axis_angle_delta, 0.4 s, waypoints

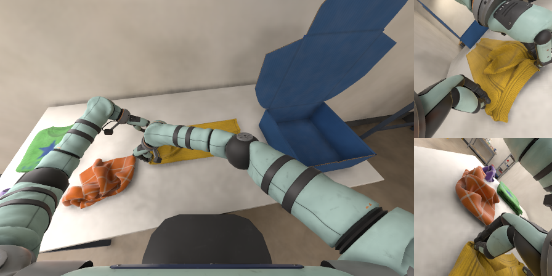R 403 263 13, 0 0 -100, 0 100 0, 0, tips 12 30 103, 17 36 103, 3 38 105. L 536 287 30, 1 -4 -100, -23 97 -4, 0, tips 12 -48 99, 18 -41 102, 4 -39 97. Base. Head 0 48. Camera 132 2 564, 58 0 -82, 0 -100 0

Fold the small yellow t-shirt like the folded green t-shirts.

right position: 0.0 0.0 -0.2; rotation: 0.44 0.89 -0.14 0.1; thumb: 0.6 3.0 -1.7; index: -0.3 -2.0 -1.3; middle: 0.2 -1.2 -0.8
left position: -0.5 -0.2 0.0; rotation: -0.70 -0.24 -0.67 1.5; gripper: 3.4; thumb: 0.0 3.2 0.6; index: 0.1 -2.4 0.3; middle: -0.1 -2.2 0.8
base: 0.0 0.0 0.0
